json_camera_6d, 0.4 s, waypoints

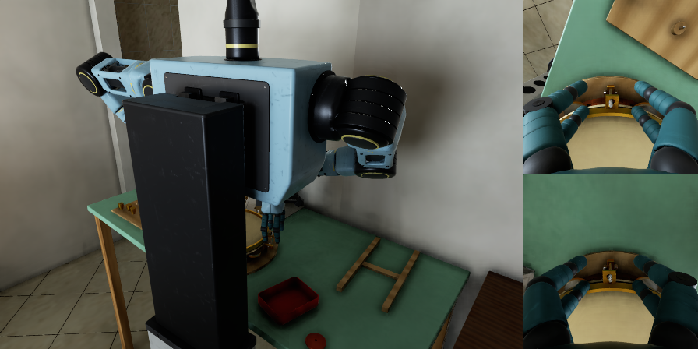R 37 180 1086, 3 93 38, -22 37 -90, 56, tips 19 -36 131, 19 36 131, -19 37 131, -19 -37 131. L -268 154 1146, -2 92 38, 20 -37 90, 56, tips 19 36 131, 19 -36 131, -19 -37 131, -19 36 131. Base. Camera 651, 0 -92 -38
{"right": {"position": [0.037, 0.180, 1.086], "rotation": [0.975, 0.060, -0.213, -0.220, 0.372, -0.902], "gripper": 0.056, "thumb": [0.019, -0.036, 0.131], "index": [0.019, 0.036, 0.131], "middle": [-0.019, 0.037, 0.131], "ring": [-0.019, -0.037, 0.131]}, "left": {"position": [-0.268, 0.154, 1.146], "rotation": [-0.979, -0.093, 0.183, 0.205, -0.373, 0.905], "gripper": 0.056, "thumb": [0.019, 0.036, 0.131], "index": [0.019, -0.036, 0.131], "middle": [-0.019, -0.037, 0.131], "ring": [-0.019, 0.036, 0.131]}, "base": [0.000, 0.000, 0.000]}

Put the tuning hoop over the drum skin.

{"right": {"position": [0.031, 0.185, 1.089], "rotation": [0.977, 0.066, -0.203, -0.213, 0.375, -0.902], "gripper": 0.055, "thumb": [0.019, -0.036, 0.131], "index": [0.019, 0.036, 0.131], "middle": [-0.019, 0.030, 0.131], "ring": [-0.019, -0.031, 0.131]}, "left": {"position": [-0.262, 0.161, 1.147], "rotation": [-0.977, -0.087, 0.195, 0.213, -0.373, 0.903], "gripper": 0.056, "thumb": [0.018, 0.037, 0.131], "index": [0.019, -0.036, 0.131], "middle": [-0.019, -0.031, 0.131], "ring": [-0.019, 0.032, 0.131]}, "base": [0.000, 0.000, 0.000]}
